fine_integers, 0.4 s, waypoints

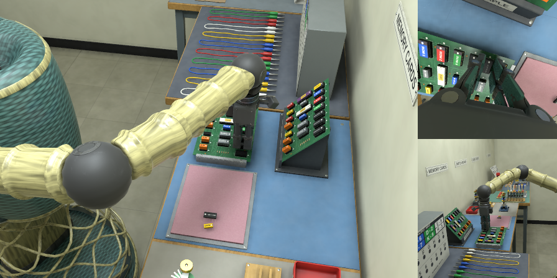R 574 337 51, 0 0 -100, 40 -92 0, 20. Camera 989 -457 911, -40 60 -69, 83 55 0
57440,33671,5052,-30723,-6454,37,1989

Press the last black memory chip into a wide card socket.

57442,33672,5652,-30740,-6447,77,1990
